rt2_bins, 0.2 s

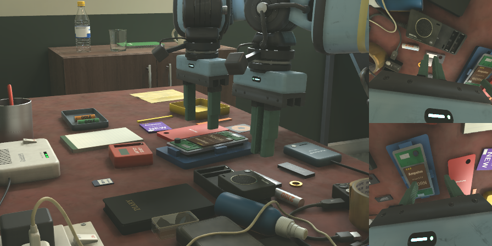R 563 -16 61, 0 0 -100, 18 -98 1, 66. L 564 212 69, 7 2 -100, 19 -98 -1, 11. Camera 954 828 300, -37 -89 -26, -92 39 0

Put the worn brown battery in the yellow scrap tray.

0 127 147 124 128 128 129 101 133 131 125 128 128 128 238
